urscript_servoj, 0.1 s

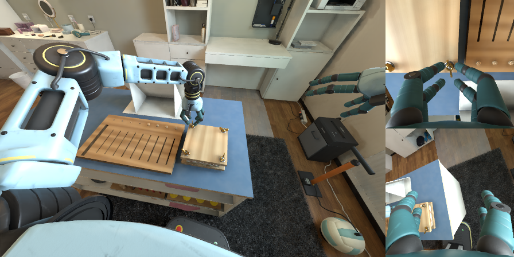R joints 101 68 -76 101 -85 77 -46, 554 -284 1092, 51 27 -82, -7 -93 -35, 112, tips 19 -66 131, 19 66 131, -19 66 131, -19 -66 131. L joints 109 30 -118 86 -71 74 145, 526 145 898, 0 0 -100, -10 100 0, 17, tips 18 16 131, 19 -16 131, -19 -16 131, -19 16 131. Torso joints 629. Base. Head 17 50. Camera 128 22 1330, 62 19 -76, 29 -96 0
servoj([1.7566, 1.1931, -1.3279, 1.7647, -1.4864, 1.3478, -0.8006]) # right
rq_move(0) # right
set_thumb([0.019, -0.066, 0.131]) # right
set_index([0.019, 0.066, 0.131]) # right
set_middle([-0.019, 0.066, 0.131]) # right
set_ring([-0.019, -0.066, 0.131]) # right
servoj([1.9086, 0.5240, -2.0524, 1.4965, -1.2431, 1.2973, 2.5230]) # left
rq_move(217) # left
set_thumb([0.018, 0.016, 0.131]) # left
set_index([0.019, -0.016, 0.131]) # left
set_middle([-0.019, -0.016, 0.131]) # left
set_ring([-0.019, 0.016, 0.131]) # left
set_torso([0.629])
set_base([0.000, 0.000, 0.0000])
set_head([0.2947, 0.8665])

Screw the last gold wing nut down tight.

set_thumb([0.019, -0.065, 0.131]) # right
set_middle([-0.019, 0.065, 0.131]) # right
set_ring([-0.019, -0.065, 0.131]) # right
servoj([1.8972, 0.5117, -2.0803, 1.4932, -1.2433, 1.2616, 2.7726]) # left
rq_move(216) # left
set_middle([-0.019, -0.017, 0.131]) # left
set_ring([-0.019, 0.017, 0.131]) # left
set_base([0.000, 0.000, 0.0001])
